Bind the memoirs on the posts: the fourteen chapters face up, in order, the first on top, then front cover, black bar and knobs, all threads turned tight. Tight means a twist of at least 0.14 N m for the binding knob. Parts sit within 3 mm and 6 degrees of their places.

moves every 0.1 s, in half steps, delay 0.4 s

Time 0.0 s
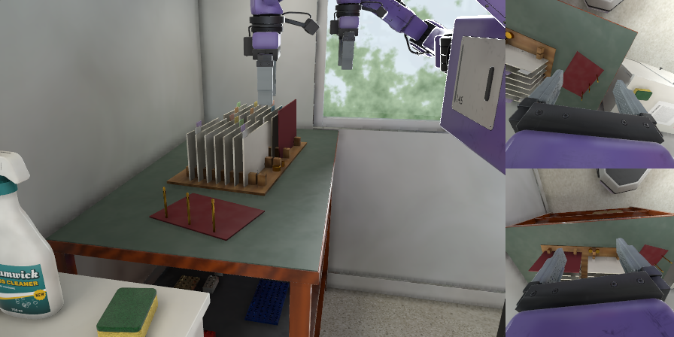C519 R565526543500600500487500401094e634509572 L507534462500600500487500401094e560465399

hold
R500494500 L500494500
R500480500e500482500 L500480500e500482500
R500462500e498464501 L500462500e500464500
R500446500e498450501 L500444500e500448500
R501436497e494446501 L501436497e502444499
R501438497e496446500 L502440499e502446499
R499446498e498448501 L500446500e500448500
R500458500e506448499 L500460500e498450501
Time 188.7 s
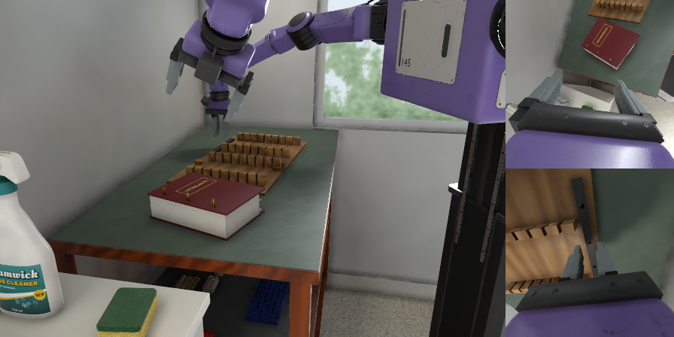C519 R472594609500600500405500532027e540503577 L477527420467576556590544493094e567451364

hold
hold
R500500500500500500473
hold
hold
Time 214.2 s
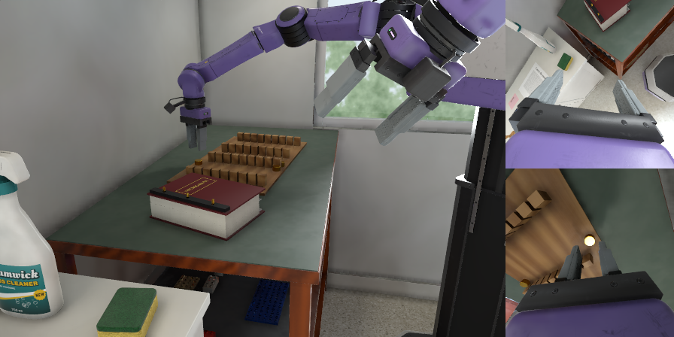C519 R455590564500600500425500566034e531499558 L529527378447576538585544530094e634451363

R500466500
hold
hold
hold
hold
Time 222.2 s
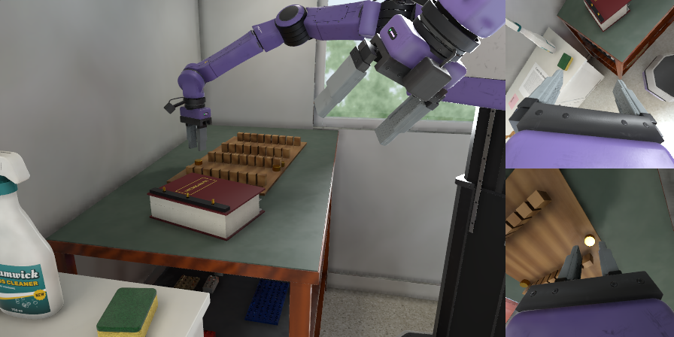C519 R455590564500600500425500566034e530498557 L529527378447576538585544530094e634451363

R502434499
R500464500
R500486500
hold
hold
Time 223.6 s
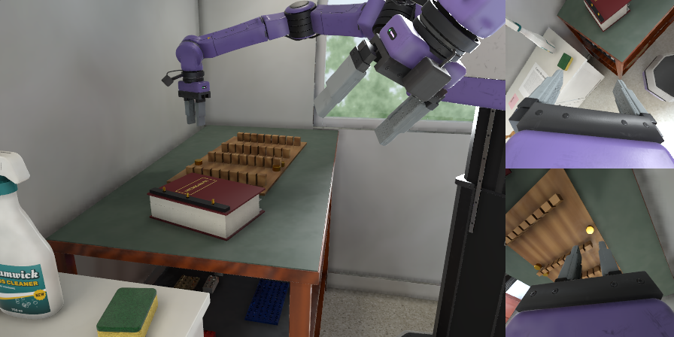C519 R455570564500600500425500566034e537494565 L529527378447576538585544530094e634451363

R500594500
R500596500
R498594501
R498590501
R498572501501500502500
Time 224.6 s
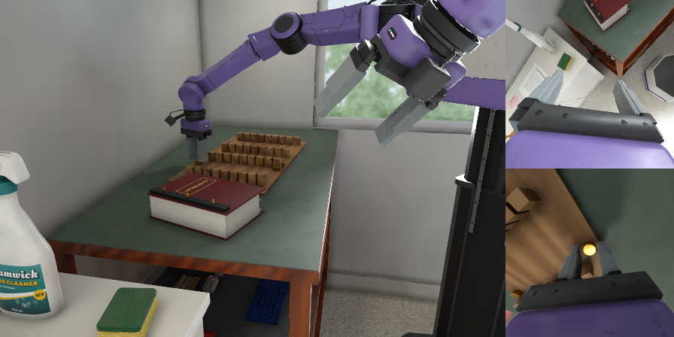C519 R455601564500600500425500566034e527503552 L529527378447576538585544530094e634451363

R500498500500500500466
hold
hold
hold
hold
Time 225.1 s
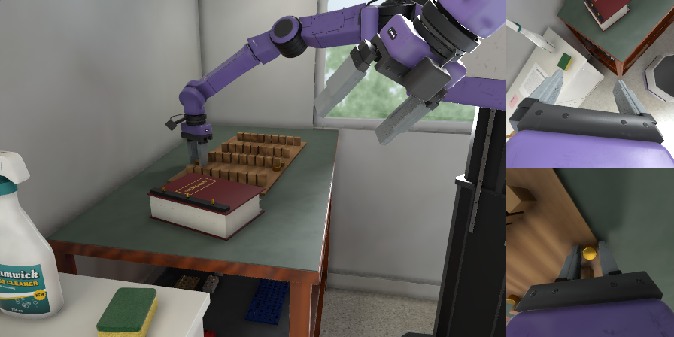C519 R455603564500600500425500566034e526506550 L529527378447576538585544530094e634451363

hold
R500474500
R500448496500498500500
R502424477500486500500
R506418450500468500500
R508426409500444500500e524464539
R509442375500422500500
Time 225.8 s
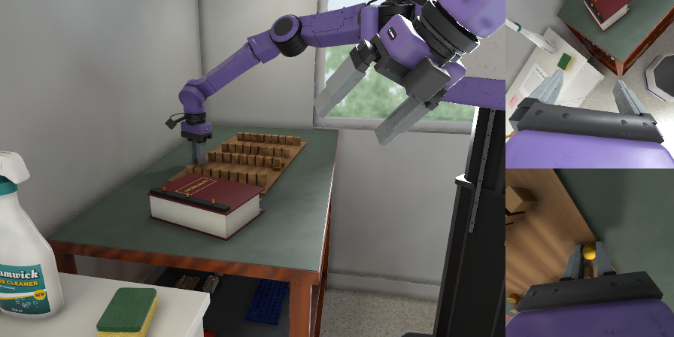C519 R455601564500600500425500566024e527505551 L529527378447576538585544530094e634451363

R508454351500408500500
R509460343500402500500
R510462341500400500500
R512466340499400498500
R512470340499400498500
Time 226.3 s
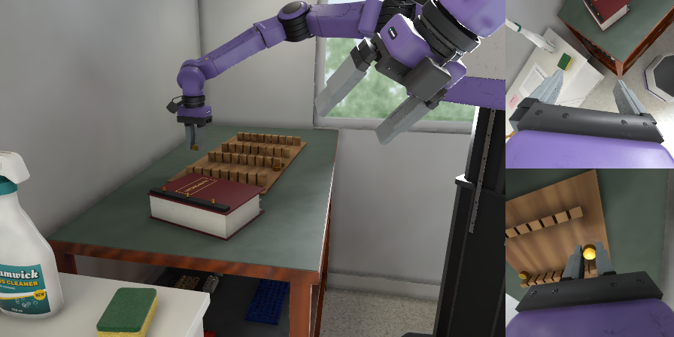C519 R456586548499600500406499535024e532496559 L529527378447576538585544530094e634451363

R512476340499398498500
R511482338500398500500
R511488338500398500500
R510490336500398500500
R512492340500400500500
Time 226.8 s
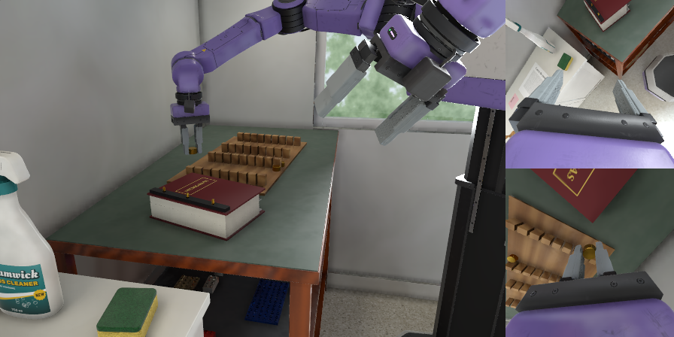C519 R458578513500600500408500461024e527490551 L529527378447576538585544530094e634451363

R511492352498406501500
R509494370498418501500
R507494403498438501500
R504496436500458500500
R502498468500478500500
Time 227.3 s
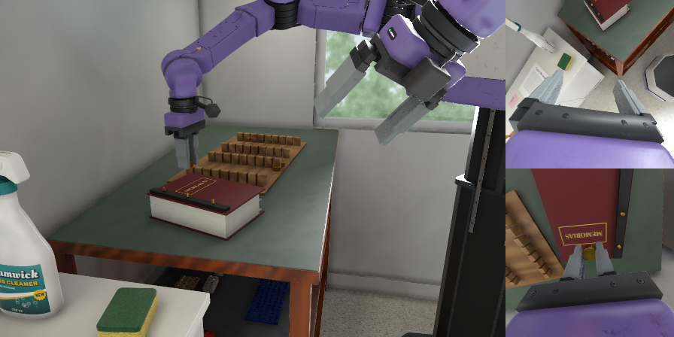C519 R460576477500600501462501408024e519487530 L529527378447576538585544530094e634451363

hold
hold
hold
hold
hold
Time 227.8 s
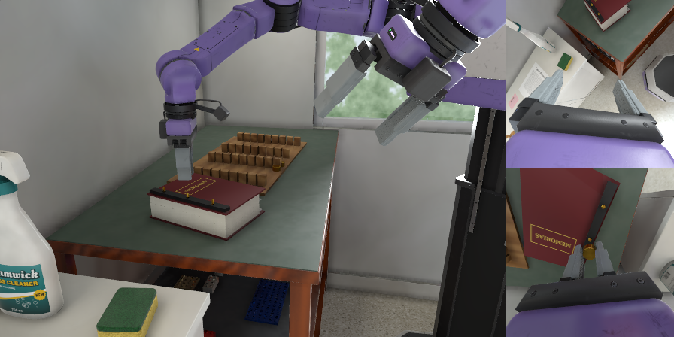C519 R461575460500600501499501400024e517488515 L529527377447576538585544530094e634451363

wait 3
R503514501
R503528501
R503542501
R500542500
R503538501
R501528502498500501500
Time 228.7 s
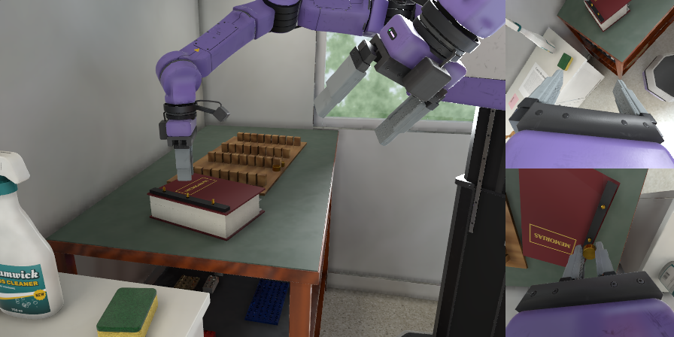C519 R462576460500600500499500400024e517488515 L529527378447576538585544530094e634451363

R501520502
R500512500
hold
R500504500
hold
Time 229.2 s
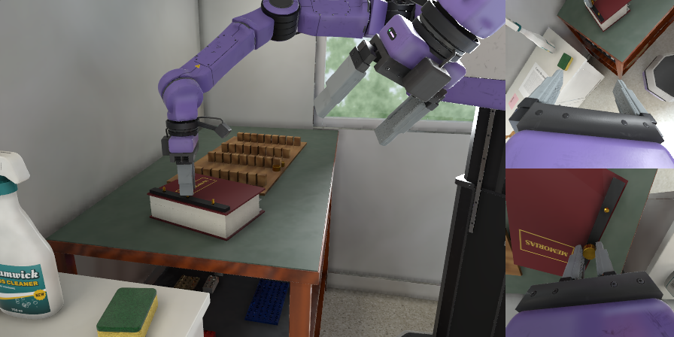C519 R462584460500600500500500400024e516493513 L529527378447576538585544530094e634451363

R500500500
hold
R500500500500508500500
R500500500500550500500
R500500500500598500500
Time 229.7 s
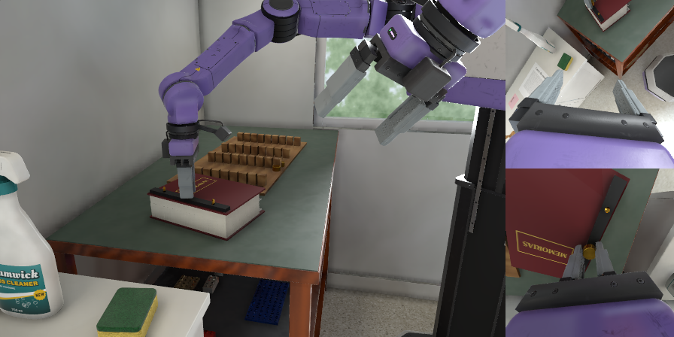C519 R462586460499600500499500400024e516494513 L529527378447576538585544530094e634451363

R500500500499632498500
R500500500499644498500
R500500500500646500500
R500500500500646500500
R500500500500646500500
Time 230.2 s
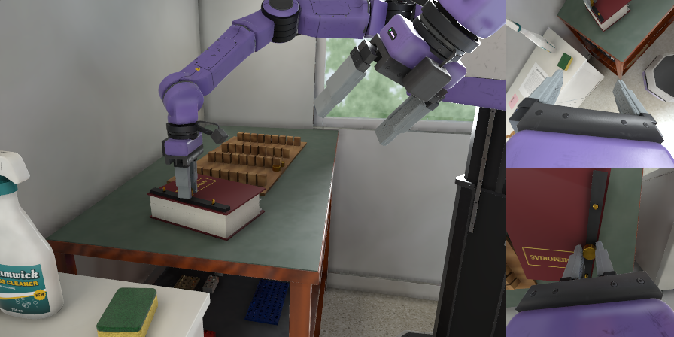C519 R462586460499600500465500406024e516494513 L529527378447576538585544530094e634451363

R500500500500648500500
R500500500500648500500
R500500500500648500500
R500500500499648498500e501492493
R500500500499648498500
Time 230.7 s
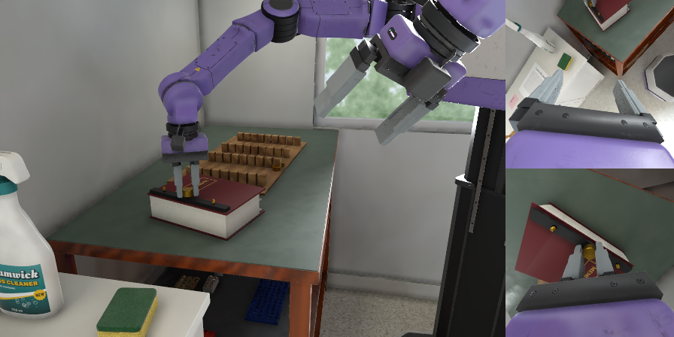C519 R462586460500600500402500478024e516494513 L529527378447576538585544530094e634451363

R500500500499646498500
R500500500500646500500
R500500500499648498500
R500500500499648498500
R500500500499648498500
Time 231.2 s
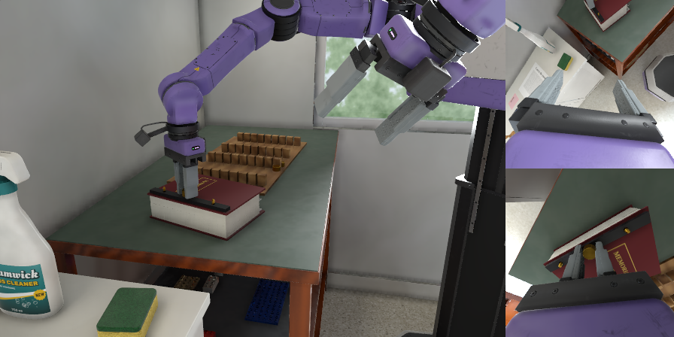C519 R462586460500600500447500585024e516493512 L529527378447576538585544530094e634451363

R500500500502648499500
R500500500502648499500
R500500500500648500500
R500500500500646500500
R500500500499646498500
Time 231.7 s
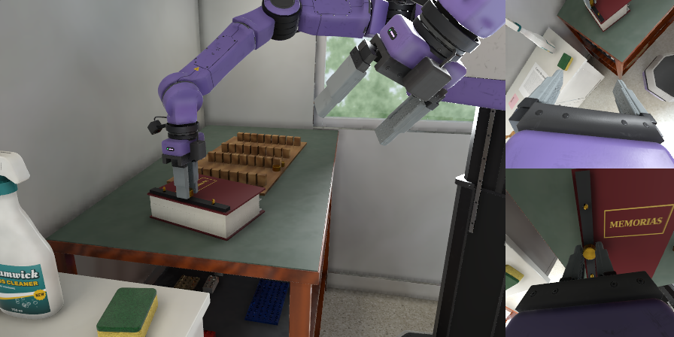C519 R462586460500600499553501585024e517492511 L529527378447576538585544530094e634451363

R500500500499646498500
R502500499499640498500
R502500499499598498500
R500500500500544500510
R500500500500466500500
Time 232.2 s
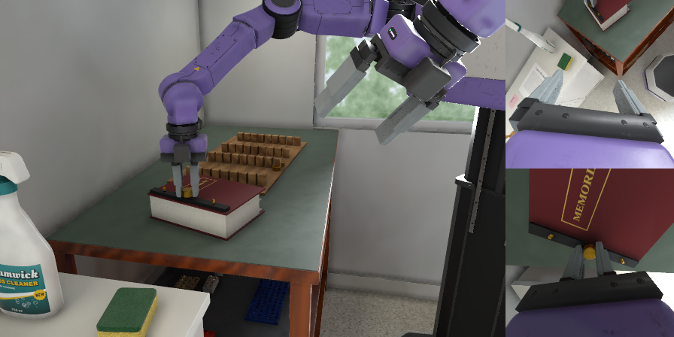C519 R462586460500600500599500490024e517491511 L529527378447576538585544530094e634451363

R500500500500406500500
R502500499500368500500
R500500500500356500500
R500500500500354500500
R501500502500352500500
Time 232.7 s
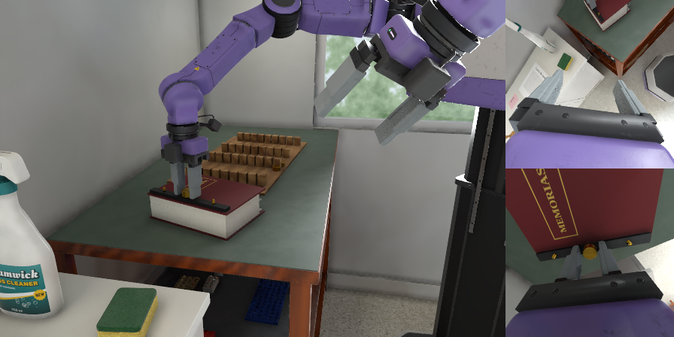C519 R462586460499600500588501452034e517491510 L529527378447576538585544530094e634451363

R500500500500352500500
R500500500500352500500
R500500500500352500500
R500500500500354500500
R500500500498354501500e500498500
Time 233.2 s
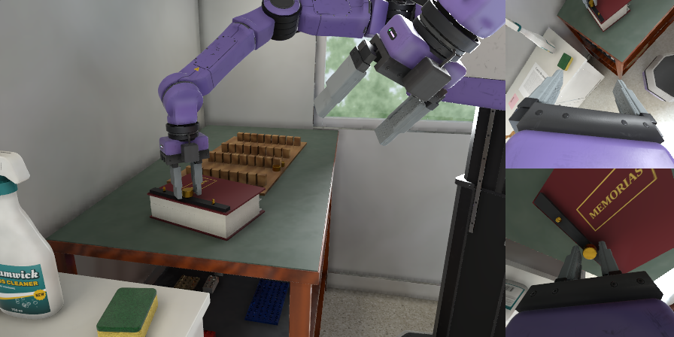C519 R462586460500600500583500555034e516492511 L529527378447576538585544530094e634451363

R500500500498354501500
R500500500498352501500
R500498500501352502500
R500500500501352502500
R500500500500352500500
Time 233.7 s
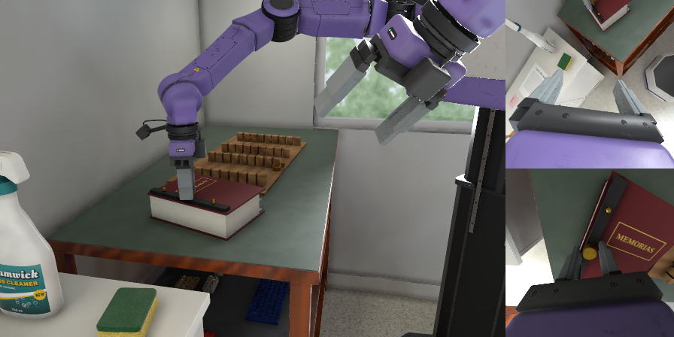C519 R462586460500600500487500599034e516493512 L529527378447576538585544530094e634451363

R500500500500352500500
R500500500500354500500
R500500500500354500500
R500500500500352500500
R500498500500352500500
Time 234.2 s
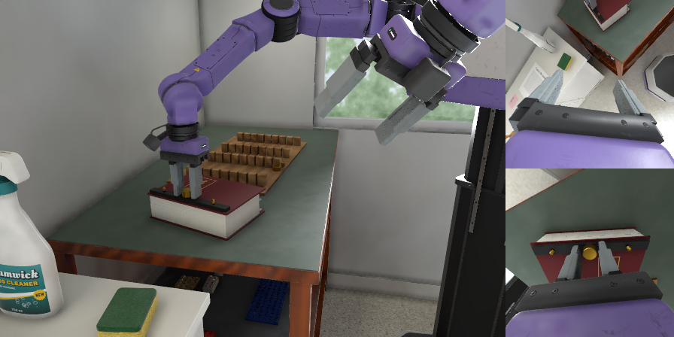C519 R462586460500600500405500531034e516493512 L529527378447576538585544530094e634451363

R502498499500352500500
R502500499500354500500
R500500500500362500500
R500500500500402500500
hold
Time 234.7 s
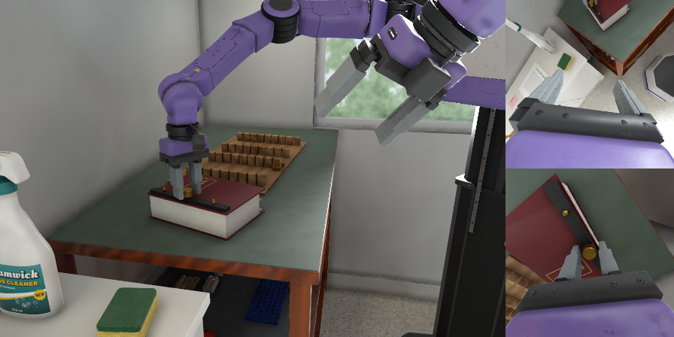C519 R462586460500600500430500428034e516494512 L529527378447576538585544530094e634451363

hold
R501500502500498500500
hold
R500500500500508500466
R500500500500550500500
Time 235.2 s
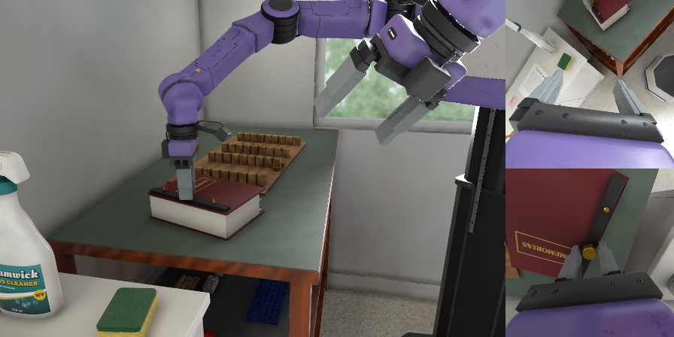C519 R462586460499600500498500400034e516495513 L529527378447576538585544530094e634451363

R500500500500598500500
R500500500500632500500
R500500500499644498500
R500500500499646498500e502492495
R500500500500648500500
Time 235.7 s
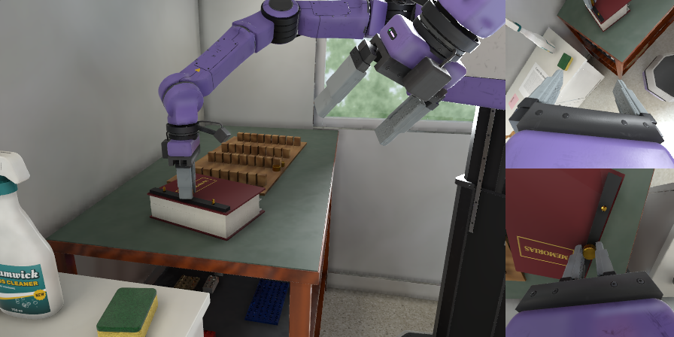C519 R462586460500600500484500401024e516495513 L529527378447576538585544530094e634451363

R500500500500648500500
R500500500500648500500
R500500500500648500500
R500500500500648500500
R500500500500646500500
